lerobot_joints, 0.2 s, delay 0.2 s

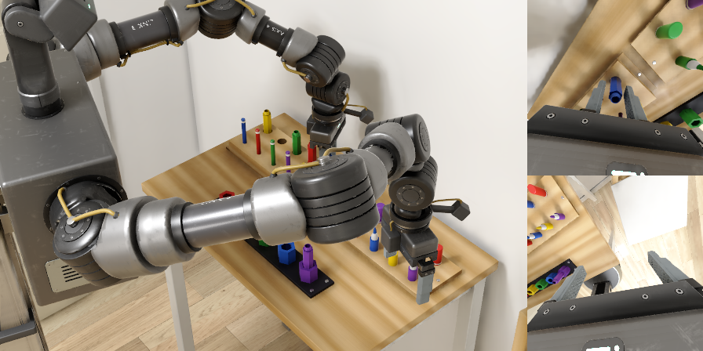R joints 118 34 -125 93 -70 22 146, 563 -320 213, 0 0 -100, 0 -100 0, 110. L joints 97 9 -125 64 -61 20 105, 637 177 72, 0 0 -100, -68 -73 0, 34. Torso joints 716. Base. Camera 7 -1245 1316, 24 73 -64, 93 -35 -5
{"right_j1.pos": 117.5, "right_j2.pos": 34.0, "right_j3.pos": -125.3, "right_j4.pos": 92.9, "right_j5.pos": -69.8, "right_j6.pos": 21.6, "right_j7.pos": 145.7, "right_grip.pos": 100, "left_j1.pos": 96.6, "left_j2.pos": 9.5, "left_j3.pos": -125.2, "left_j4.pos": 63.7, "left_j5.pos": -61.3, "left_j6.pos": 20.4, "left_j7.pos": 104.6, "left_grip.pos": 31, "t1.pos": 715.8, "forward.pos": 0.0, "left.pos": 0.0, "turn_left.pos": 0.0}

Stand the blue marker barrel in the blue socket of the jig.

{"right_j1.pos": 117.5, "right_j2.pos": 34.0, "right_j3.pos": -125.3, "right_j4.pos": 92.9, "right_j5.pos": -69.8, "right_j6.pos": 21.6, "right_j7.pos": 145.7, "right_grip.pos": 100, "left_j1.pos": 96.6, "left_j2.pos": 9.3, "left_j3.pos": -125.2, "left_j4.pos": 63.6, "left_j5.pos": -61.3, "left_j6.pos": 20.4, "left_j7.pos": 104.7, "left_grip.pos": 11, "t1.pos": 715.7, "forward.pos": 0.0, "left.pos": 0.0, "turn_left.pos": 0.0}
